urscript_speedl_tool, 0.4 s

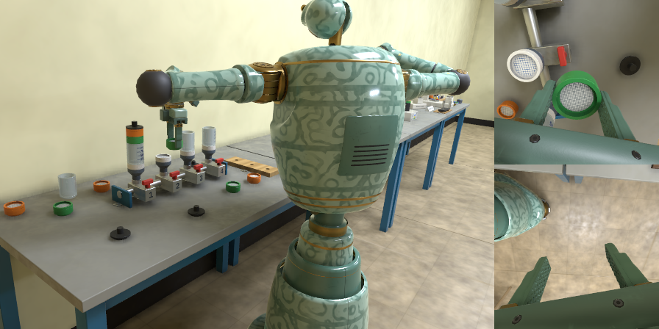R 549 224 1601, 0 100 0, 35 0 94, 73. L -229 337 1268, 0 100 0, 53 0 -85, 55. Base. Camera 542, 2 30 95, 100 -5 0

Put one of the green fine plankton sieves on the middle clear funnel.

speedl(in_tool([0.000, 0.000, 0.000, 0.00, 0.00, 0.00]), a=5) # right
rq_move(85) # right
speedl(in_tool([0.143, -0.194, -0.124, -0.01, 0.00, 0.06]), a=5) # left
rq_move(136) # left
set_base([0.000, 0.000, 0.000])
